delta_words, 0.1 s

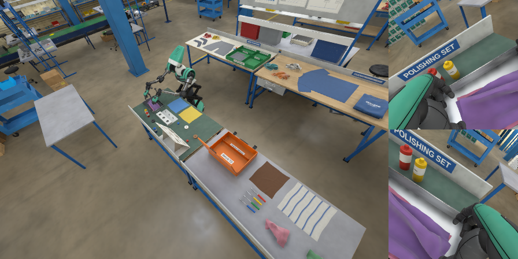R -901 1575 1951, 9 99 -11, -73 -1 -69, 44, tips 15 6 125, 15 87 126, 6 44 74, -10 40 66, -21 39 59. L -759 1549 1801, -14 98 11, 77 4 63, 30, tips 15 -15 124, 15 -78 125, 6 -43 75, -10 -40 66, -21 -39 59. Base. Camera 1656, -9 78 62, 99 12 0

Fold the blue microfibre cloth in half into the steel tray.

R right 11 up 16 away 3 tipnear 1 tipright 1 close 13t500510500i500490500m500500500r500500499l500500500 L right 0 open 1t500500500i499500500m500500500r500500500l500499499
